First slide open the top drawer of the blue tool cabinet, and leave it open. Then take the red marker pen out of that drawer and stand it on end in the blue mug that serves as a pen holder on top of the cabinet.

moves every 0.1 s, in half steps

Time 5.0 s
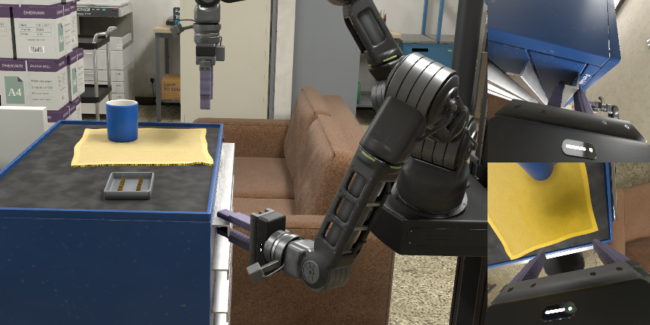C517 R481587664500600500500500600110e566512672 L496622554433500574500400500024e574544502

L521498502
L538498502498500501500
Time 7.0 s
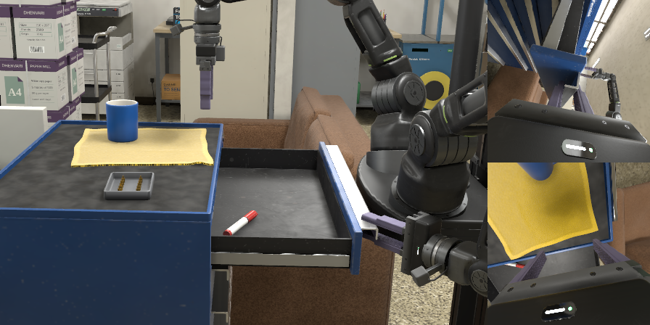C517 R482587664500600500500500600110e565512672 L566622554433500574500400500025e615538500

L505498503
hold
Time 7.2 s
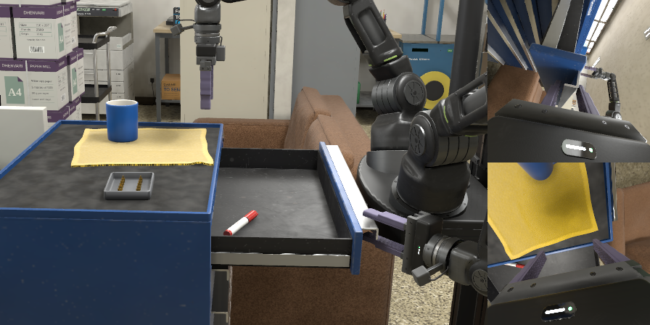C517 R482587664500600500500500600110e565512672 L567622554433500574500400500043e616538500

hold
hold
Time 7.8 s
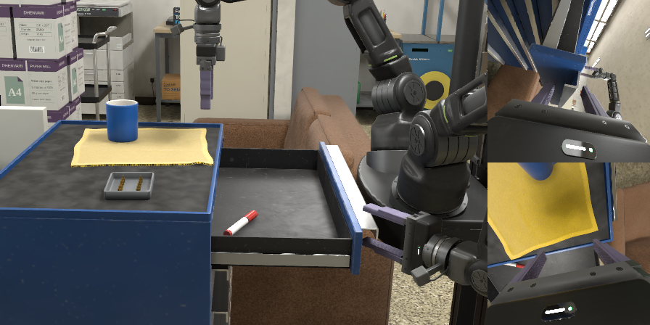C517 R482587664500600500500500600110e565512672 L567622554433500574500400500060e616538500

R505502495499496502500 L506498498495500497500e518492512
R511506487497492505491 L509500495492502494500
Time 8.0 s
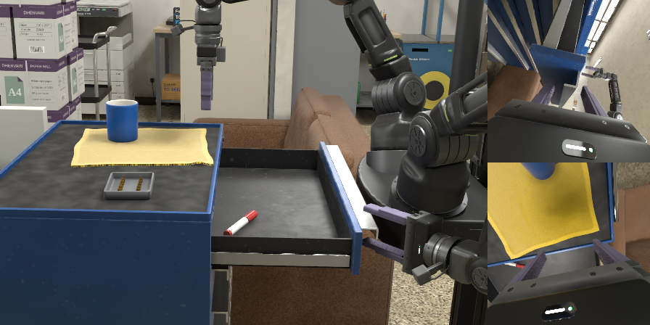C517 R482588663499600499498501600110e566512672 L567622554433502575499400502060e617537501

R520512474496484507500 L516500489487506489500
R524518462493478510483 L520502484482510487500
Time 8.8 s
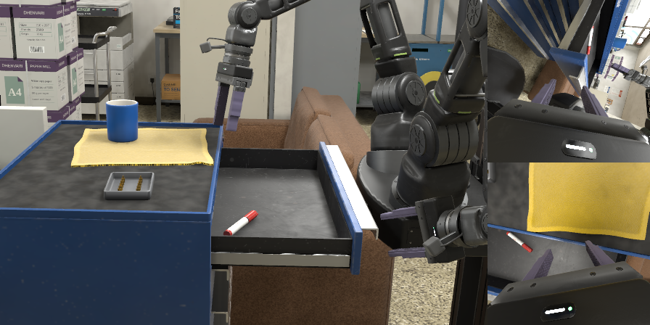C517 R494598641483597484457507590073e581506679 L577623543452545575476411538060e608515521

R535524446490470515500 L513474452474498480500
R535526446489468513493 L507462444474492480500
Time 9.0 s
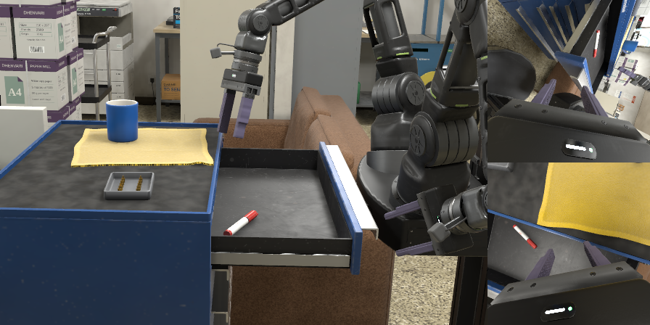C517 R498601635479595478446508584065e584506681 L578619537455556570469417547060e605510530

R535526446489468513500 L503458439474490480500
R534526445490470515494 L503458439474490482500
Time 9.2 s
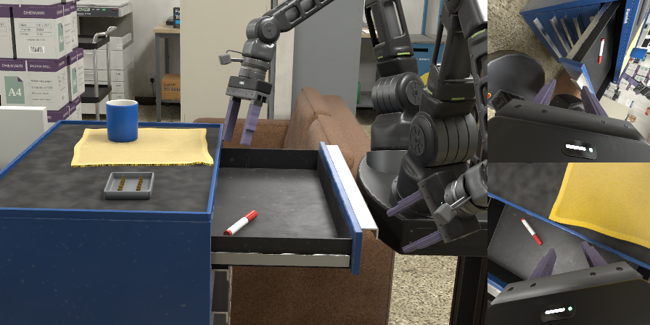C517 R502604629477593472436507577058e586506682 L578615530457566562461425553060e602506539

R532528439490470515500 L504460443475490484500
R531534435489470513497 L504464449479492485500
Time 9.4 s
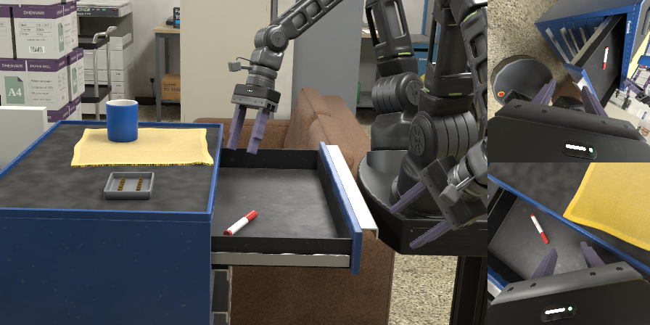C517 R505607622476591466427506568054e586505682 L579610524459574553455433559060e599503548

R530538431489470513500 L502474464485494490500
R529542425489470513500 L502484479490496495500
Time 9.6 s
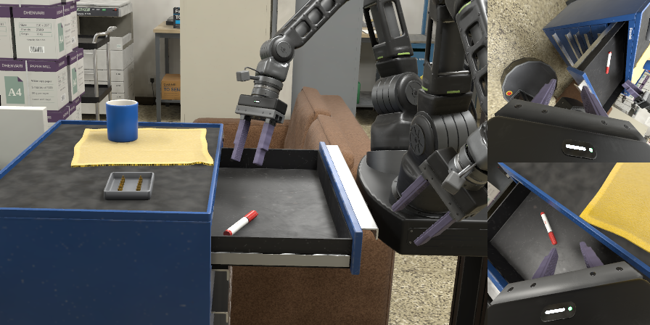C517 R508612614475588460420504559054e585506681 L579608520461578549451438561060e598503552

R527542426491472513500 L501492489495498497500
R523540433493476512500
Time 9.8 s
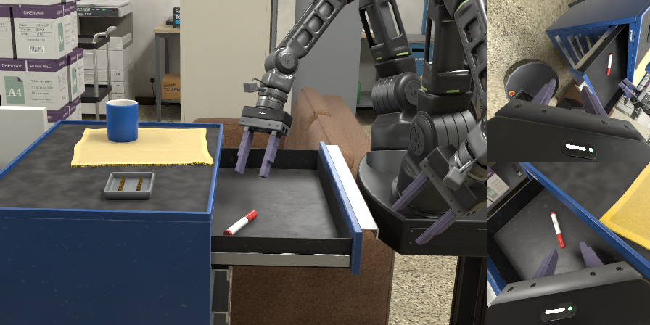C517 R511617605475586455414502551054e581506679 L579607519461579547450439562060e598502554

R515530452494482508500
R508518471495490505500
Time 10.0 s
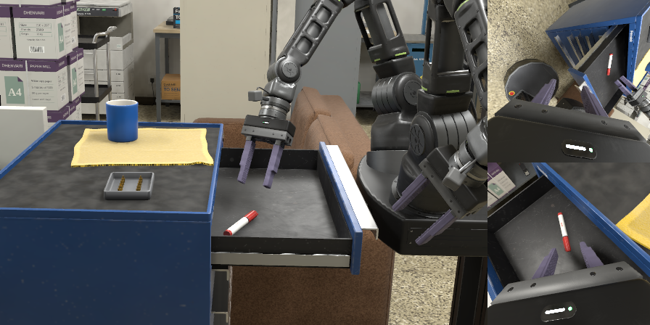C517 R512620601476585452411500546054e577507677 L579608519461579547451439562060e598502554

R505508488497496503500
R503502497498498501500
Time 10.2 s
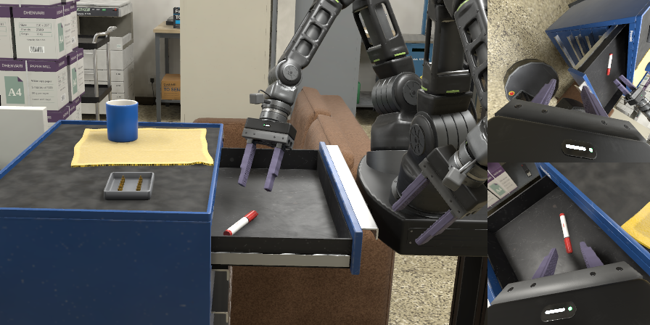C517 R512620600476584451411500545054e575508677 L579608519461579547451439562060e598502554

hold
R501498502
R501500502
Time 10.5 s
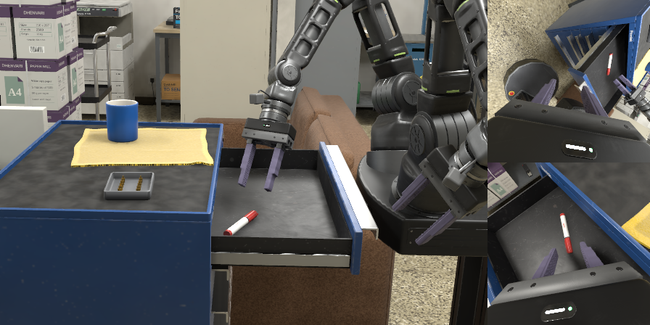C517 R512620600476584451410500544054e575508677 L579608519461579547451439562060e598502554

R499506498
R498516494
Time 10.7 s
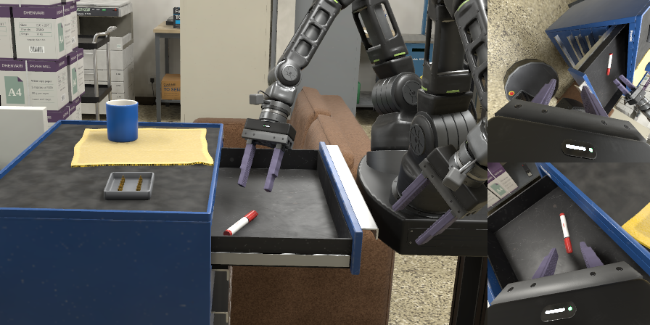C517 R512621599476584451410500544054e574508677 L579608519461579547451439562060e598502554

R497532488
R495544483
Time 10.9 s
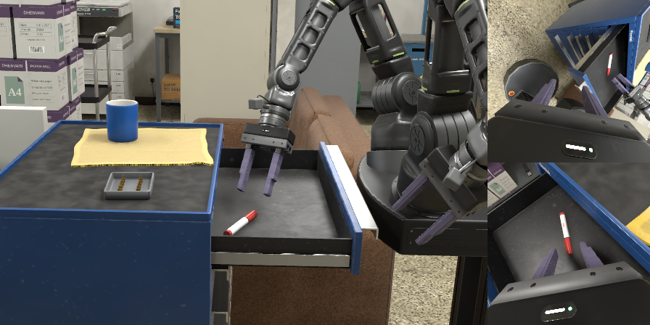C517 R512625598476584451410500544054e571509675 L579608519461579547451439562060e598502554

R495550481500498500500
R495548481
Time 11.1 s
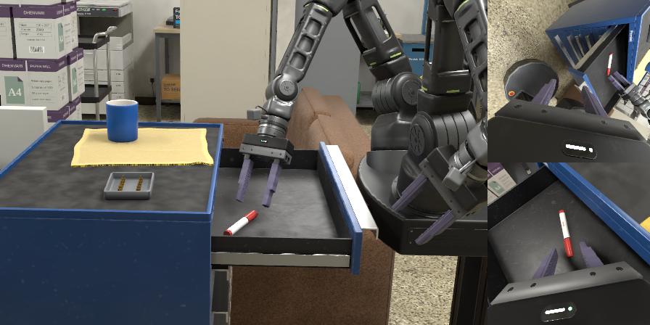C517 R511630596476584451410500544054e566512673 L579608519461579547451439562060e598502554

R498536486
R500522494 L502498501
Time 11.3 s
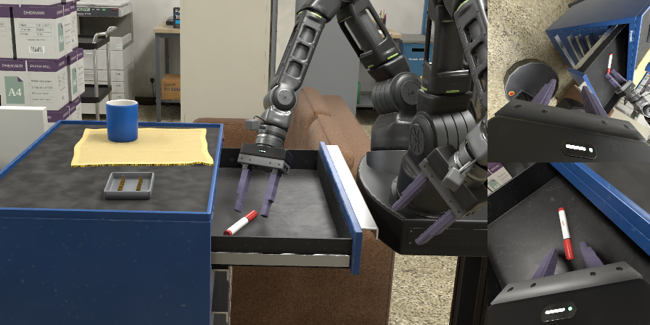C517 R510634594477584451410500544054e562514671 L579608519461579547451439562060e598502554

R499510498
hold
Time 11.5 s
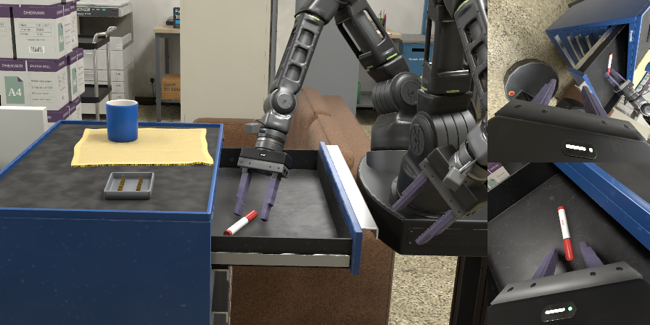C517 R510636594477584451410500544054e560515671 L579608519461579547451439562060e598502554

hold
R502498501500500500460
R502498501500500500460
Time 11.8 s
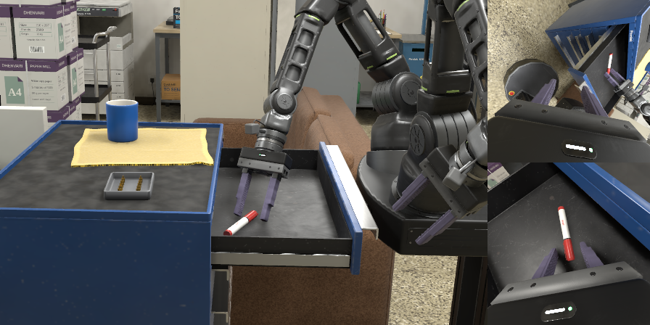C517 R510636594477584451410500544054e560515671 L579608519461579547451439562060e598502554

R501498502500500500460
hold
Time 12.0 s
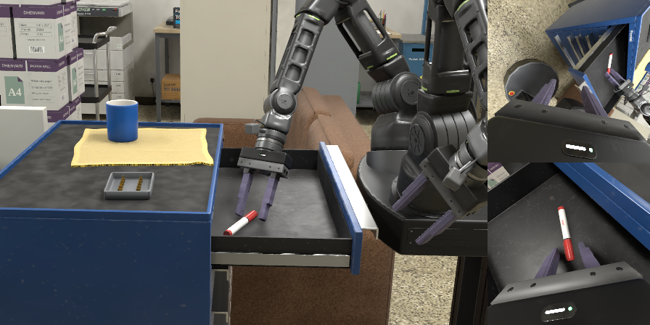C517 R510636594477584451410500544042e560515671 L579608519461579547451439562060e598502554

R501498502498500501464
hold
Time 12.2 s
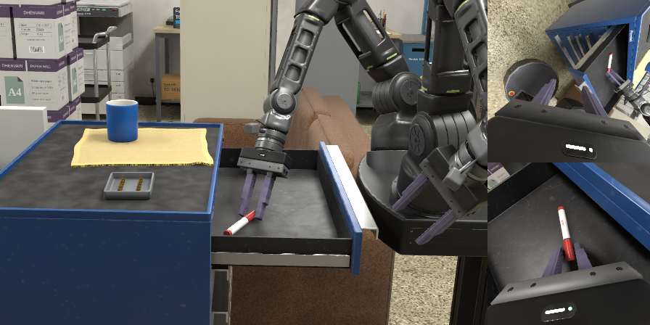C517 R510636594476584451410500544024e560515671 L579608519461579547451439562060e598502554

R502500501500500500500
hold
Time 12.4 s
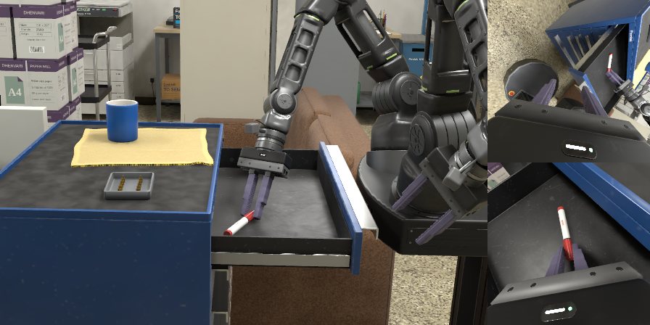C517 R510636594476584451410500544019e560515671 L579607519461579547451439562060e598502554

R502498501
R501490502
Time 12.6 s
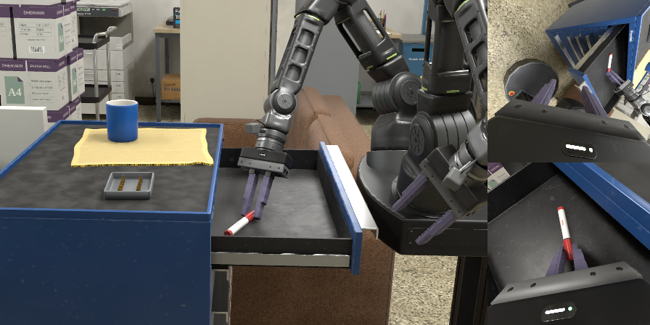C517 R510636594476584451410500544019e560515671 L579608519461579547451439562060e598502554

R500476500
R500456500
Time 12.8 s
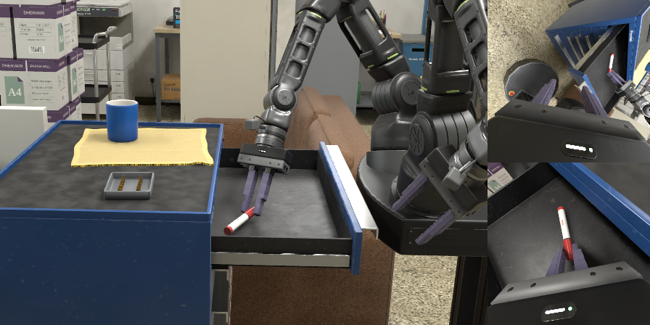C517 R510633593477584451410500544019e562514671 L579608519461579547451439562060e598502554

R501438502
R502432501
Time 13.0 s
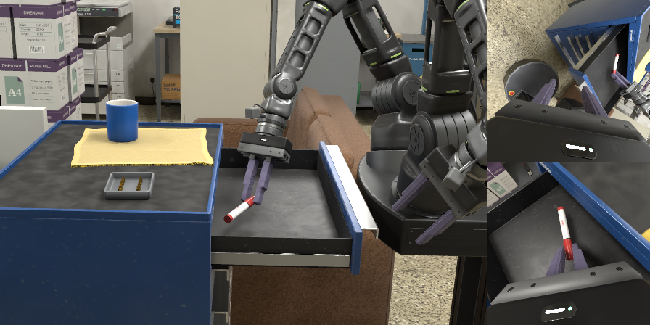C517 R510625594476584451410500544019e567511672 L579608519461579548451439562060e598502554

R501436502
R501452502
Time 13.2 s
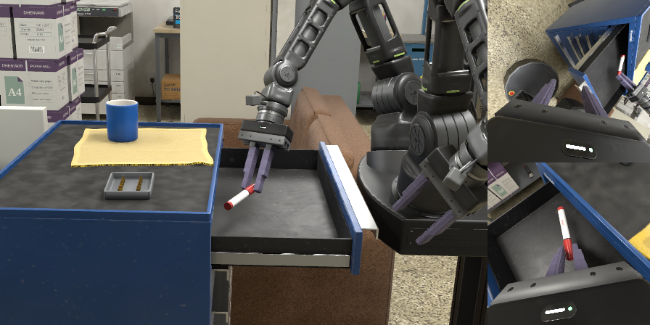C517 R510619594476584451410500544019e572508673 L579608519461579548451439562060e598502554

R501470502
R501484502
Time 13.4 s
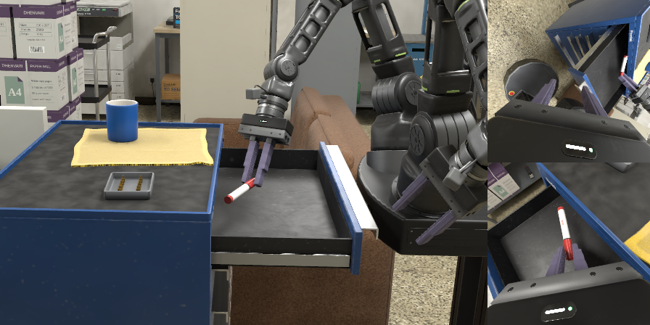C517 R510616594476584451410500544019e575508673 L579608519461579548451439562060e598502554

hold
hold
hold
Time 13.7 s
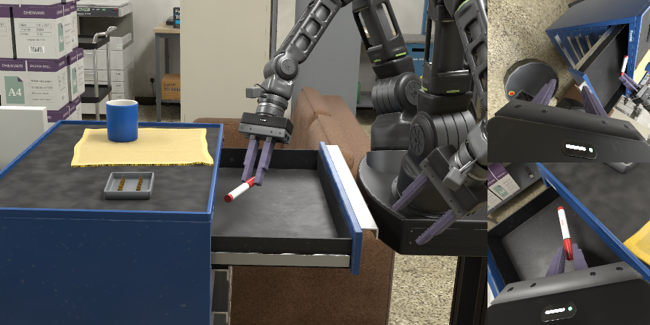C517 R510616594477584451410500544019e575507674 L579608519461579547451439562060e598502554

R499490502502498501500e510496491
R493476506507494504500
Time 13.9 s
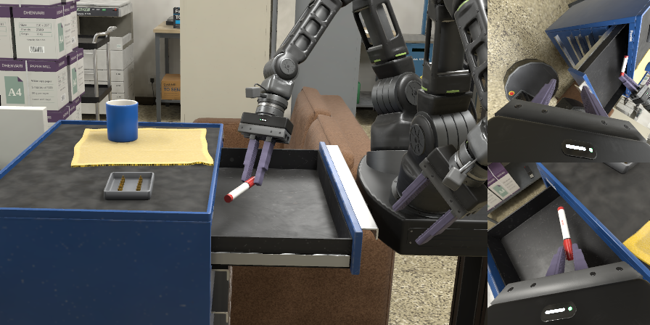C517 R510615594477584451410500543019e576507673 L579608519461579547451439562060e598502554

R487454512514488506500
R481436520521484509500
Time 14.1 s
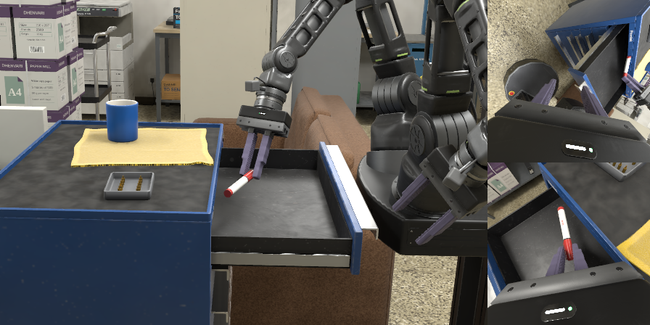C517 R509611595477586454408496539019e578506672 L579608519461579547451439562060e598502554

R476424526526482509500
R474418526528480511500
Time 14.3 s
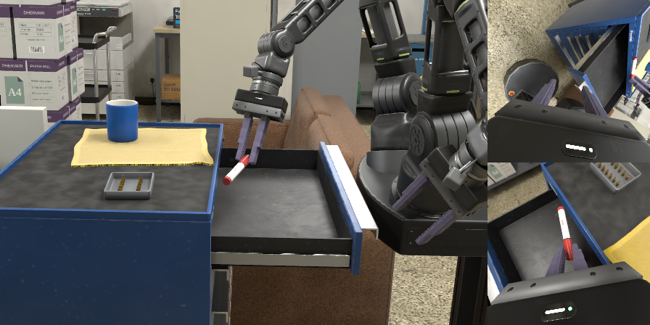C517 R506602597476589461406489532019e581505672 L579608519461579547451439562060e598502554

R474416526528478511500
R472416525528478511500
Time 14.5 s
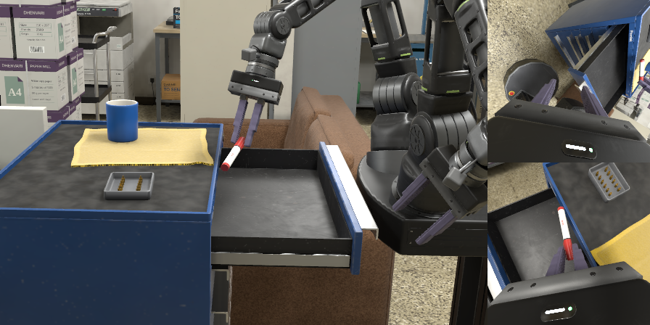C517 R503593600476592469404482522019e582505672 L579608519461579547451439562060e598502554

R470420527528478511500
R468424528528478511500
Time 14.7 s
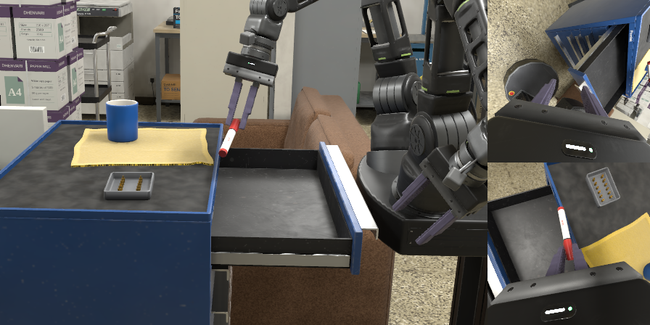C517 R500584603475594477403477512019e582505671 L579608519461579547451439562060e598502554

R465432531526480511500
R461438532527480513500
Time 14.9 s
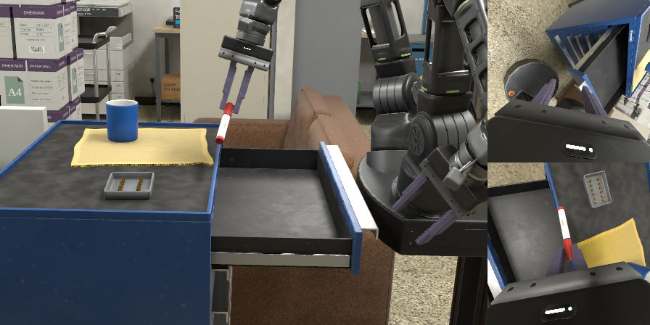C517 R496577606472595484404472501019e581505669 L579608519461579547451439562060e598502554

R460444534529478513500
R457452537528478511500
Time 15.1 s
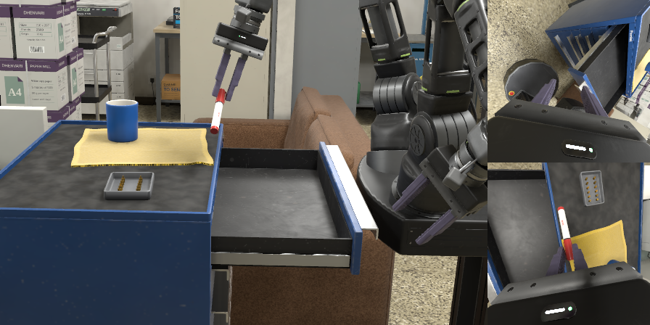C517 R491570610469595492406468490019e579505667 L579608519461579547451439562060e598502554

R453458538528478511500
R449464540529478513500
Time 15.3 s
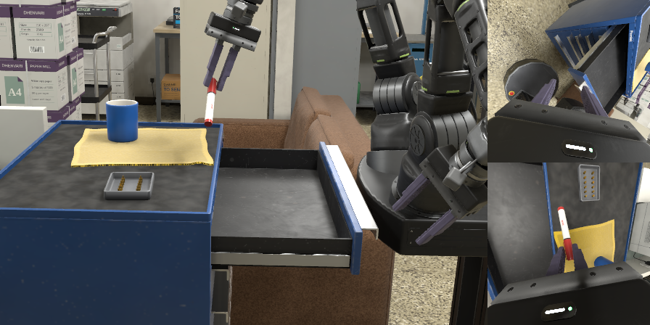C517 R486566614466594499408467479019e577506665 L579608519461579547451439562060e598502554

R448470542527480513500
R446476544526480511500
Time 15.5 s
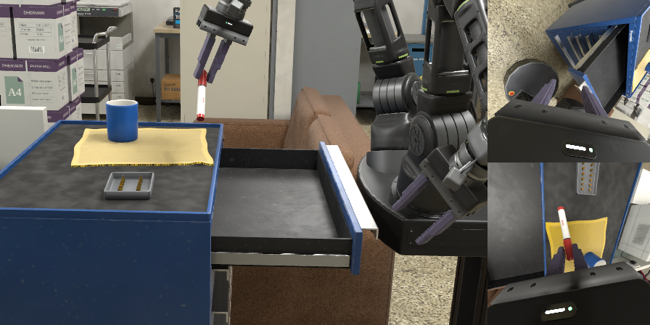C517 R480562619462592506412465468019e575507663 L579608519461579547451439562060e598502554

R444480545526478511500
R442482546527478513500
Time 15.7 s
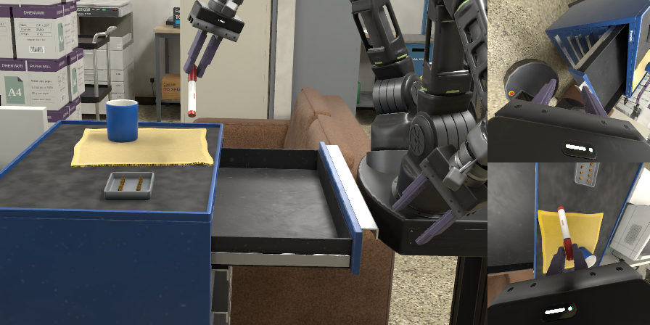C517 R474560623458590512416466457019e573508662 L579608519461579547451439562060e598502554

R442480546527480513500
R442480546529480513500
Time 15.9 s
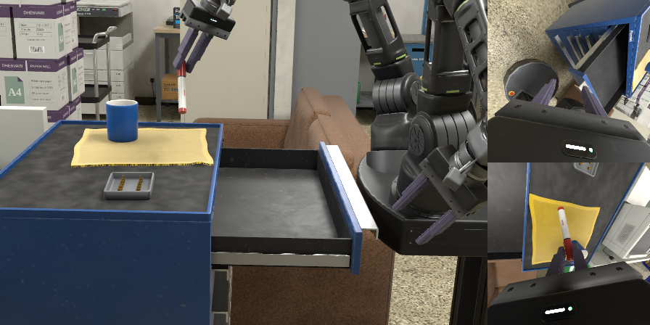C517 R469559627454587516420467449019e571509661 L579608519461579547451439562060e598502554

R442480544529478513500
R444480543527478513500
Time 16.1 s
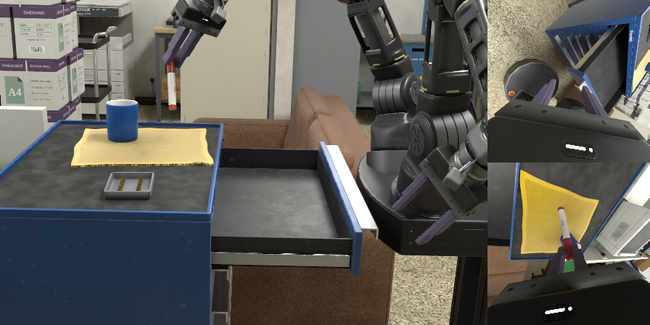C517 R461556633447582523428471437019e569510660 L579608519461579547451439562060e598502554

R444480545526478511500
R442480546526478511500
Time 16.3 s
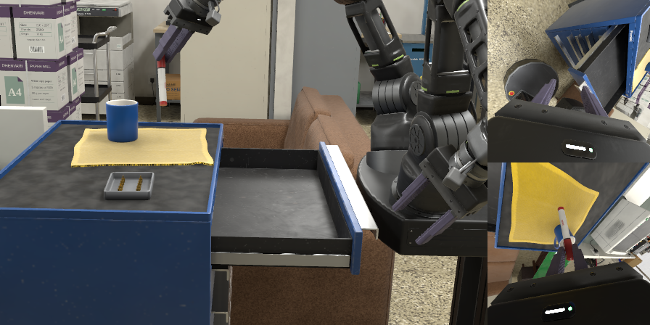C517 R454554638442577526434475429019e568510660 L579608519461579547451439562060e598502554

R440482544527478513500
R440488544529478513500
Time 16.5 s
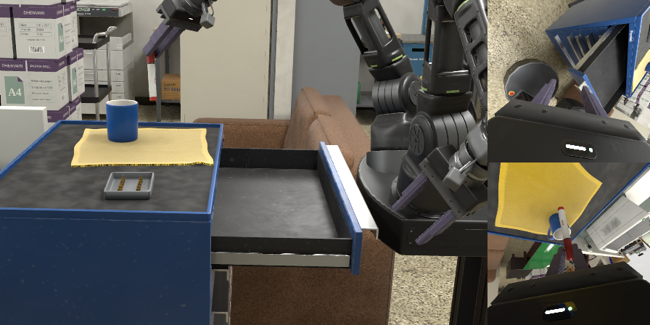C517 R448552643437572529442480421019e566511661 L579608519461579547451439562060e598502554

R438494545529478513500
R437500547527478513500
